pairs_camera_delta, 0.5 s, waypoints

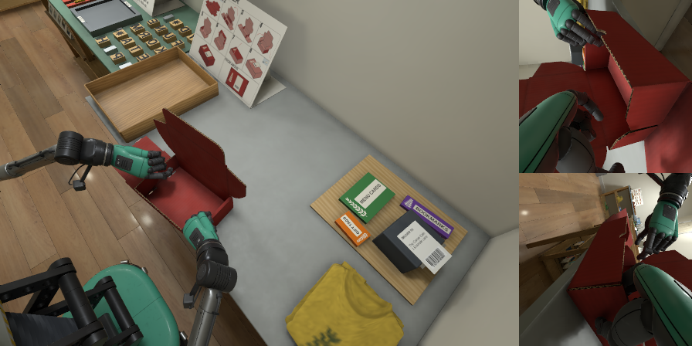R -141 147 730, 18 -5 98, -81 -58 12, 4, tips 13 33 122, 22 52 124, 6 52 125, -10 44 55, -22 42 51. L -287 -29 772, 40 -18 90, -83 -50 27, 41, tips 15 -7 119, 15 -84 117, 6 -43 74, -10 -41 66, -21 -39 59. Base. Camera 734, 4 -52 -85

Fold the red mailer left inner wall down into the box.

R: position x=+0 y=+10 z=+15 rotation rx=-0.8 ry=-0.4 rz=+0.0 grip=-4 thumb thumb_x=+4 thumb_y=+16 thumb_z=-5 index index_x=-1 index_y=-7 index_z=-3 middle middle_x=+0 middle_y=-10 middle_z=-5 ring ring_x=+0 ring_y=+0 ring_z=+1 little little_x=+0 little_y=+0 little_z=+0 | L: position x=-28 y=-27 z=-46 rotation rx=-29.2 ry=-10.3 rz=+11.0 grip=-1 thumb thumb_x=+0 thumb_y=-1 thumb_z=-3 middle middle_x=+0 middle_y=+0 middle_z=+0 ring ring_x=+0 ring_y=+0 ring_z=+0 little little_x=+0 little_y=+0 little_z=+0 | base forward=+0 left=+0 turn_left=+0.0
